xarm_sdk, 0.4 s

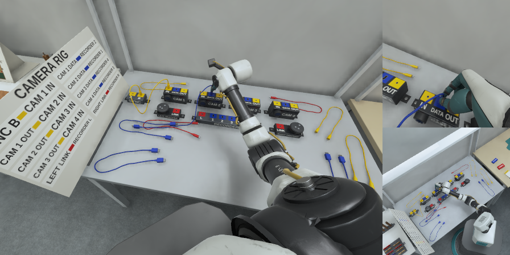R 590 -450 879, 24 26 -94, 78 -62 3, 0, tips 16 39 125, 17 53 126, 7 44 65, -9 41 58, -21 40 52. Base. Head -29 50. Camera 84 -39 1403, 52 -31 -80, -48 -88 3
arm.set_servo_cartesian([589.7, -450.4, 878.7, 178.4, -20.4, 51.9])
arm.set_gripper_position(0)
arm.move_thumb(16.3, 39.1, 124.5)
arm.move_index(16.8, 53.2, 125.9)
arm.move_middle(6.7, 43.5, 65.0)
arm.move_ring(-9.5, 41.1, 57.7)
arm.move_little(-21.2, 40.1, 52.5)
base.move(0.0, 0.0, 0.0)
head.move(-28.6, 49.7)

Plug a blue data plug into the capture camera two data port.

arm.set_servo_cartesian([586.9, -449.5, 866.6, 179.6, -20.0, 51.5])
arm.move_thumb(19.3, 71.3, 108.2)
arm.move_index(23.0, 20.6, 107.4)
arm.move_middle(6.7, 44.5, 63.0)
arm.move_ring(-10.5, 42.1, 55.7)
arm.move_little(-20.9, 40.2, 52.3)
base.move(-0.1, 0.0, 0.0)
